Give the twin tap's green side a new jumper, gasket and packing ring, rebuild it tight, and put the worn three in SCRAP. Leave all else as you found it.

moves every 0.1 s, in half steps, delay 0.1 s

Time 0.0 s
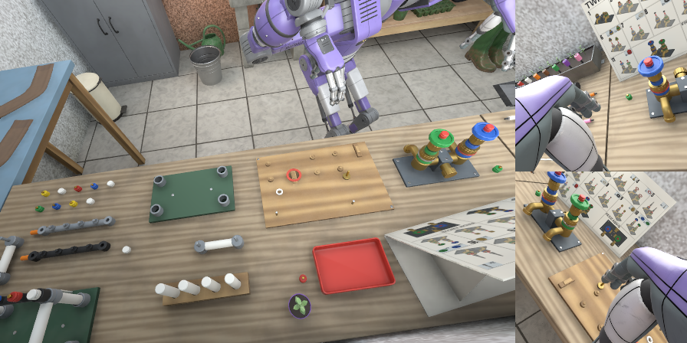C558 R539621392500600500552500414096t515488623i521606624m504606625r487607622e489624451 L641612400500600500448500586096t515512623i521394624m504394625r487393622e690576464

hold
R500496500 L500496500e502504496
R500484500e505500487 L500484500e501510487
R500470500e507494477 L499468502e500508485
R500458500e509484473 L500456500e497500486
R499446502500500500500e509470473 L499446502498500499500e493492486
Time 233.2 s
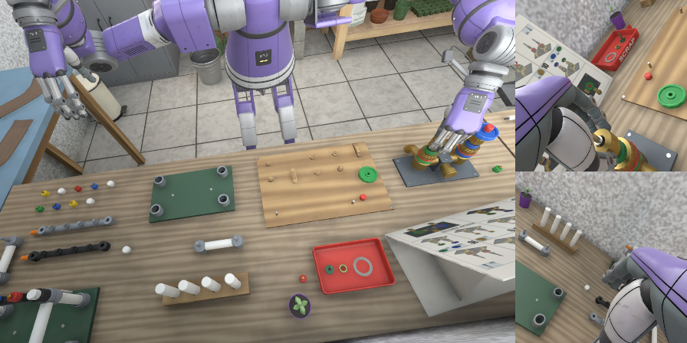C558 R396588361500600500514500401096t515488623i521606624m504606625r487607622e372600422 L605635350500600500551500586024t515472624i523434625m506433625r490457556e622581442

L503502499500608500500
L503502499500614500500e481476388
L501502498501614498500
L501502498501612498500
L500502500503612499500e458492396
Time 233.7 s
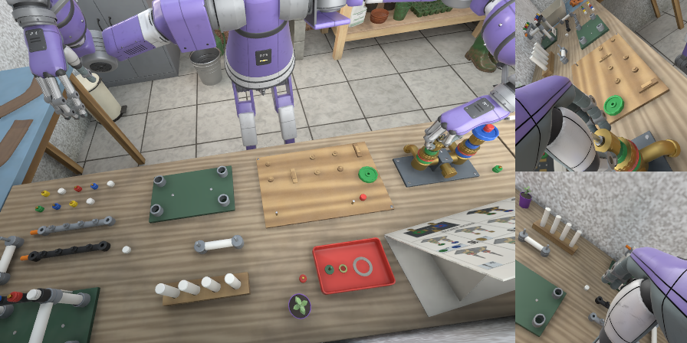C558 R396588361500600500514500401096t515488623i521606624m504606625r487607622e372600423 L605635350500600499600500509024t516472624i524434625m506433625r490457556e619575419

L501502498503614499500
L501502498501616498500
L501502498501616498500e458488438
L500502500502616496500t499485496i499509498
L500500500502584496500e477478471
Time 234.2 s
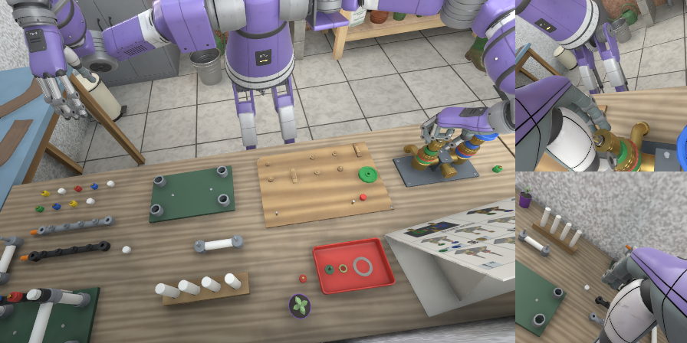C558 R396588361500600500514500401096t515488623i521606624m504606625r487607622e372600422 L605635349498600499563500422024t516473624i524434625m506433625r490457556e609574397

L500502500501540498500
hold
L500502500501502498500
L500500500500500500500
hold
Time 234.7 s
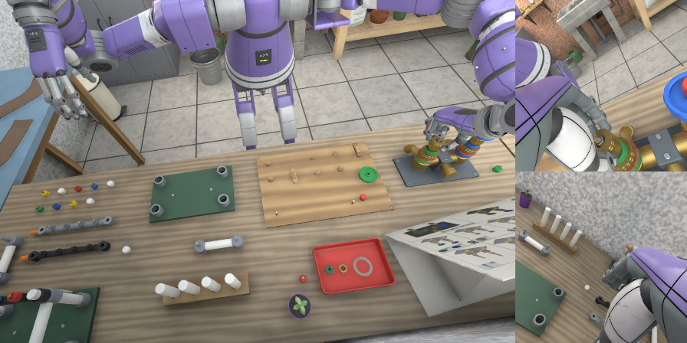C558 R396588361500600500514500401096t515488623i521606624m504606625r487607622e372600422 L605635349499600500529500404024t515473625i524434625m506433625r490457556e606571394

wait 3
L500500500500500500500
hold
Lt498484496
hold
Lt499490498i499505499m500505499
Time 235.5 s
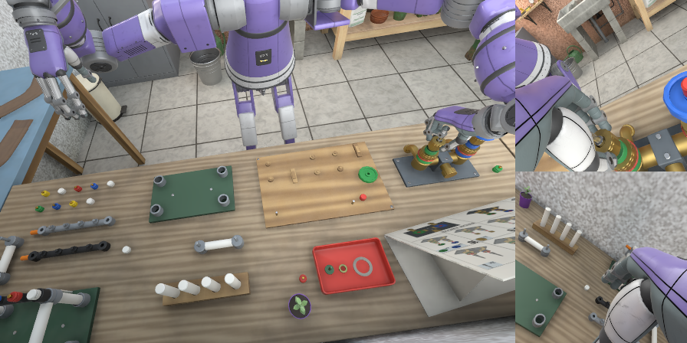C558 R396588361500600500514500401096t515488623i521606624m504606625r487607622e372600422 L605635349498600500529500404024t515473625i524434625m506433625r490457556e606571394

L500502500501500498500t501498500i500501500m500501500
L500502500502482496500t501501500i500499500m500499500
L500502500501440498500t501501500i500498500m500499500
L502502501500400500500t501502500i500498500m500498500e524510531
L503498499500382500500t501502500i500498500m500497500
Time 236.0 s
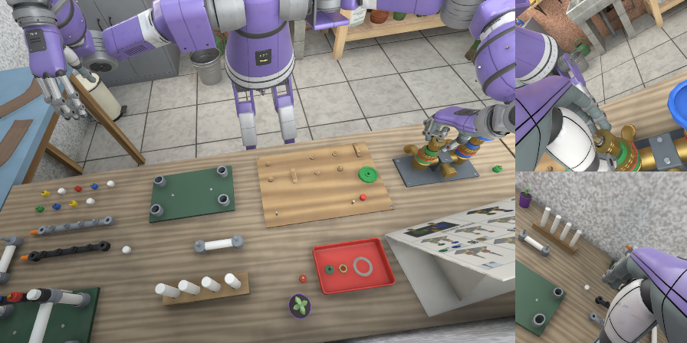C558 R396588361500600500514500401096t515488623i521606624m504606625r487607622e372600423 L605636349500600500545500411028t515475625i524433626m506432626r490457556e607572395

L502496501500384500500t500504500i500496500m500496500r500501503
L499496502498382499500r500501505e548502589
L501498503497382501500t500502500r500501505
L499498502497380501500m500500499r500501506
L499500502499380502500r500501505
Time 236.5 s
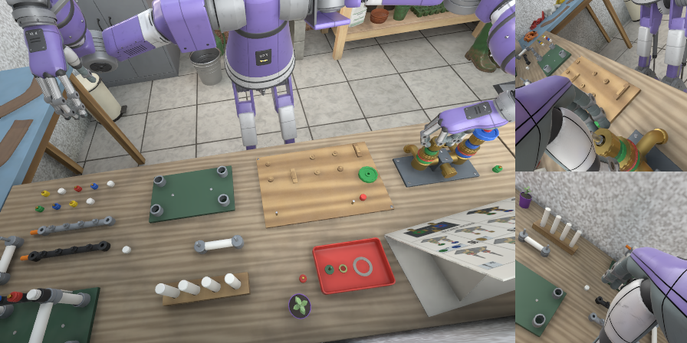C558 R396588361500600500514500401096t515488623i521606624m504606625r487607622e372600423 L606635349501600500600499492036t515479625i524428626m506427626r490458560e617573413

L497500501497384501500r500501504
L497498501497386501500
L497498501498396499500
L497498501498402499500
L496500498498408499500
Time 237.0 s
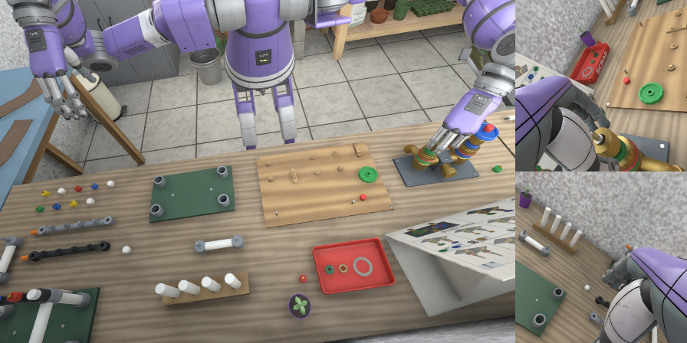C558 R396588361500600500514500401096t515488623i521606624m504606625r487607622e372600423 L606635350501600501560499580036t515479625i524428626m506428625r490460566e622580440

L496500498497410501500
L496500498499408502500
L498498499500404500500
L501498498498402499500
L502498496498394499500
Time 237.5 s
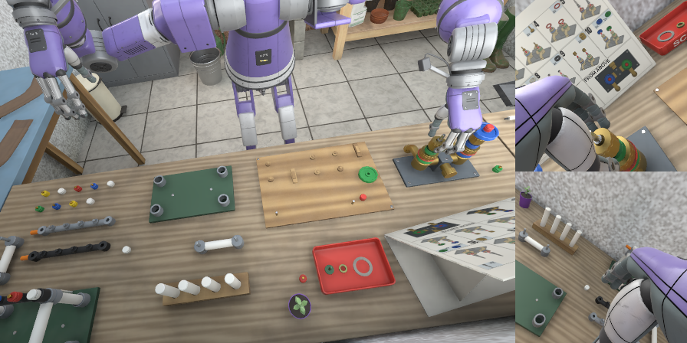C558 R396588361500600500514500401096t515488623i521606624m504606625r487607622e372600423 L605635350500600501483499599036t515479625i524428626m506428625r490460566e622582446

Re499500502 L500500496500388500500e497466412
L500500496500382500500
L502498496501380498500
L501502498503382499500e469466379
L501500498503382499500e462468387
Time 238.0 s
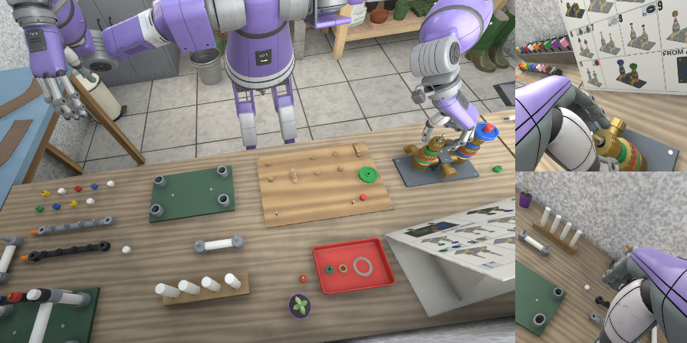C558 R396588361500600500514500401096t515488623i521606624m504606625r487607622e372600423 L605635349499600499409499541036t515479625i524428626m506428625r490460566e620575425

L503500499503380499500
L503500499503380499500e459492414
L500500500502382501500e460492428
L500500500502386501500e462486439
L500500500502420501500
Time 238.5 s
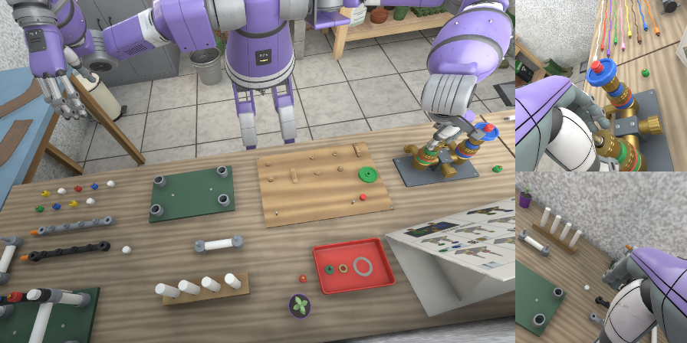C558 R396588361500600500514500401096t515488623i521606624m504606625r487607622e372600423 L605635349500600500419499442036t515479625i524428626m506428625r490460566e611570401

L501500498501464498500
L500498500
hold
Lt500497500i500503500m500501501
Lt500493500i499506500m500504501
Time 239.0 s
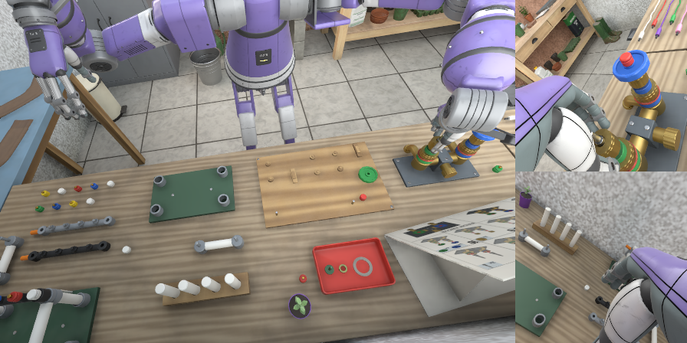C558 R396588361500600500514500401096t515488623i521606624m504606625r487607622e372600423 L605635349500600500444500417036t515479625i524428626m506428625r490460566e607569397

Lm500505500
Lt500494500i500505500m500506500
L500500500500502500500t500497499i500502499m500502499
L500500500500504500500t501491497i499505498m500504498r500500499
L500500500500508500500t501485496i499507498m500506498r500500497
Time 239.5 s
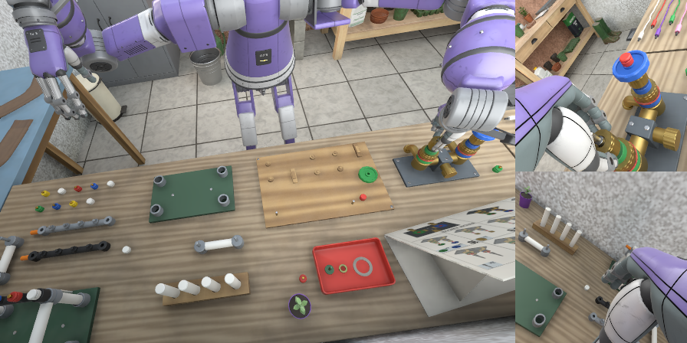C558 R396588361500600500514500401096t515488623i521606624m504606625r487607622e372600423 L605635349500600500444500417026t515474625i524433626m506432626r490460566e607569397

L500500500500540500500t501488497i499506499m500505498e507486514
L500500500500582500500r500500497
L499498502500610500500t500488497m500505498r500500497
L499500502500618500500t500487496i499507498m500506498
L499500502500618500500t500485496i499508498r500500497e539504583
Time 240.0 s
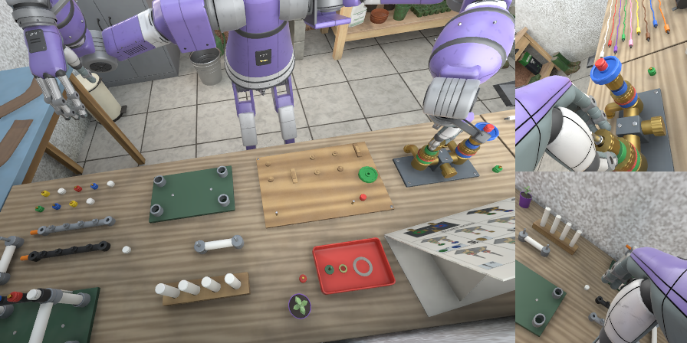C558 R396588361500600500514500401096t515488623i521606624m504606625r487607622e372600423 L605635349500600500417500444024t516472624i524433625m506432625r490460562e611567403

L499500502500616500500t500484496m500506498
L499500502499618502500r500499497
L501500503499616502500
L501500503500616500500
L501500503500614500500m500507498r500499499
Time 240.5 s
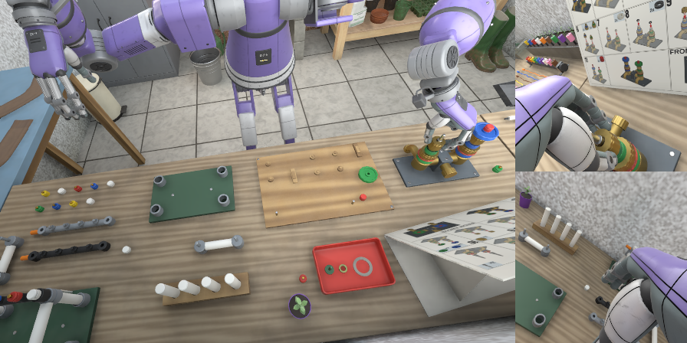C558 R396588361501600500514500401096t515488623i521606624m504606625r487607622e372600423 L605635349500600500415499553024t516472624i524433625m506432625r490459557e620573428

L501500503500608500500
L503500503499602502500
L504502502499600502500
L504500502501594503500r499499499
L504500502501588503500
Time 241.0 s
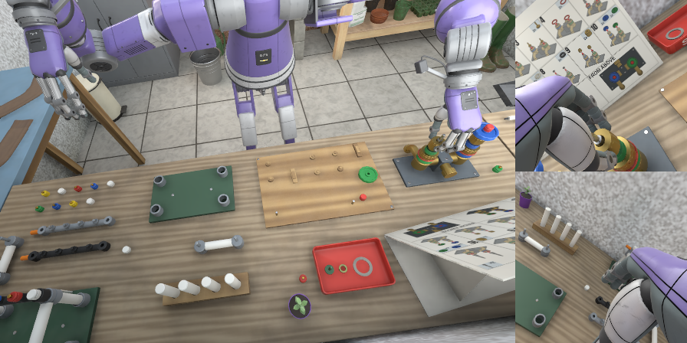C558 R396588361500600500514500401096t515488623i521606624m504606625r487607622e372600423 L605635350501600500494500600024t516471624i524433626m506432625r490458556e622582447

L504502500501592503500
L504502500499594502500
L503500499499596502500
L503500499502606501500
L503500499502616501500
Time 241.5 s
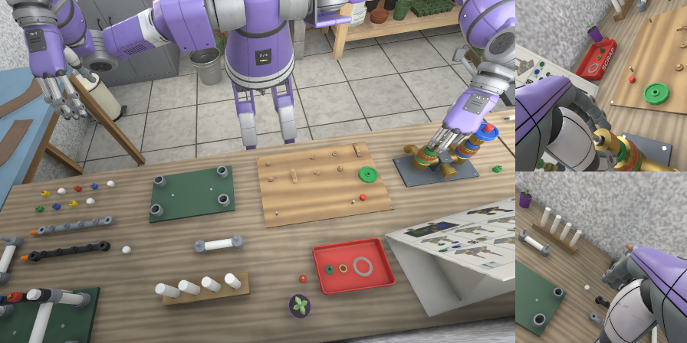C558 R396588361500600500514500401096t515488623i521606624m504606625r487607622e372600423 L605635350501600500567500574024t516471624i524433626m506432625r489457556e622579439

L503500499502618501500e477474381
L501500498500616500500
L501500498500618500500
L501500498500618500500t499490497i499507498m501506498e455494393
L499500497501618498500t499489497
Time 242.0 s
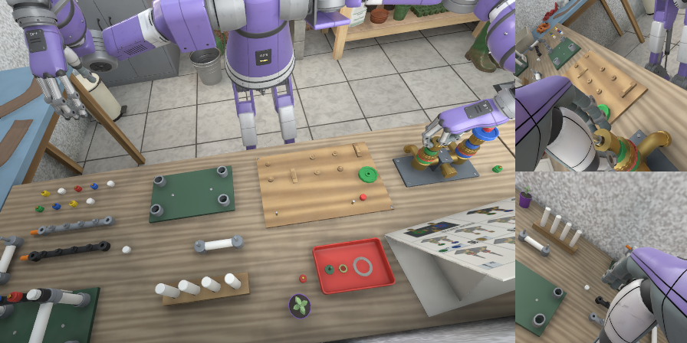C558 R396588361500600500514500401096t515488623i521606624m504606625r487607622e372600423 L606635350500600499598500481024t515471624i524433626m506432626r489457556e616574411

L499500497501616498500t499487496i499508498m500507498
L499500497501616498500t500485495m500507497e464492446
L499500497501602498500
L499498497501560498500
L500498500t500487497m500506498
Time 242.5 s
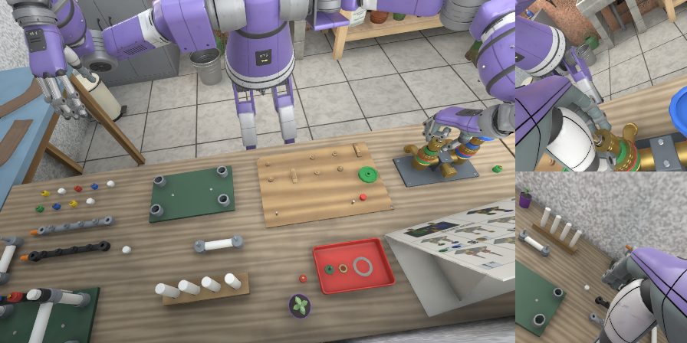C558 R396588361500600500514500401096t515488623i521606624m504606625r487607622e372600423 L606636349500600500538500407024t515472624i524434625m506432625r489457556e606573394

Lt500490498i499506499m500505499
hold
Lt500494498i499503499m500503499
Lt500499500i500501500m500501500
L500500500500482500500t500501500i500499500m500499500
L500500500500440500500t500501500i500499500m500498500e509502515
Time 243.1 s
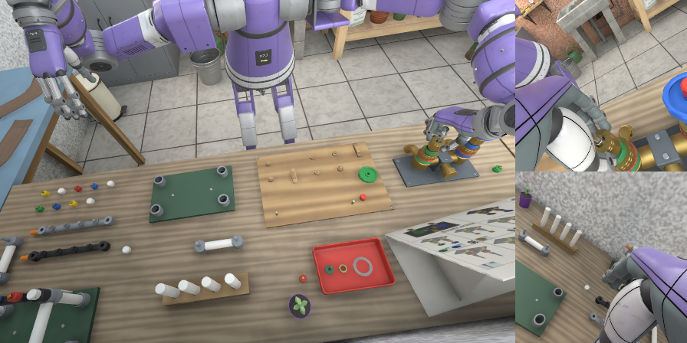C558 R396588361500600500514500401096t515488623i521606624m504606625r487607622e372600423 L606635349500600500529500404026t515473624i524433626m506432626r489457556e606572394

L502500501498402499500t500501499i500498499m500498499
L501500503498384499500t500502500i500498500m500497500
L501500503499384502500t500503500i500496500m500497500e541502573
L501500503499380502500i500497500m500498500
L499500502499380502500t500502500m500501500r500502504
